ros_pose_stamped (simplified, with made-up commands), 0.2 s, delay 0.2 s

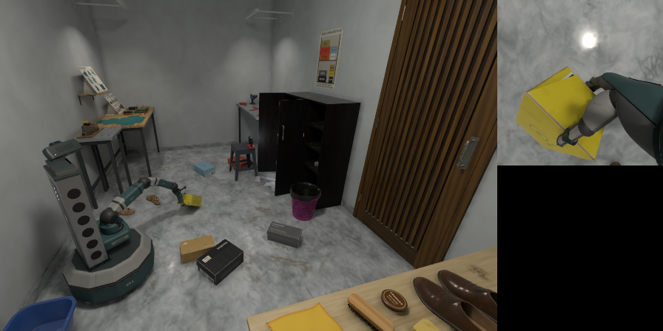R 780 196 206, 73 41 -54, -39 -39 -83, 96, tips 16 -11 123, 21 110 121, 4 108 122. Base. Camera -291 -1582 1460, 69 60 -41, 65 -76 0
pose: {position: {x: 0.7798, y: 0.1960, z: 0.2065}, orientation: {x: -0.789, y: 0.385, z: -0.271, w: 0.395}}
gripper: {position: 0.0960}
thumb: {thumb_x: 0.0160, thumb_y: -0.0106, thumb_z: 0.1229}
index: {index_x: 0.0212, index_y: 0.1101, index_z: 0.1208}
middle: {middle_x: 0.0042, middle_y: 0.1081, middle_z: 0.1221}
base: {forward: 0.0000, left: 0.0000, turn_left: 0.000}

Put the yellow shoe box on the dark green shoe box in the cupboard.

pose: {position: {x: 0.7749, y: 0.1908, z: 0.2134}, orientation: {x: -0.794, y: 0.388, z: -0.263, w: 0.387}}
gripper: {position: 0.0901}
thumb: {thumb_x: 0.0151, thumb_y: 0.0233, thumb_z: 0.1239}
index: {index_x: 0.0202, index_y: 0.0851, index_z: 0.1259}
middle: {middle_x: 0.0042, middle_y: 0.0991, middle_z: 0.1231}
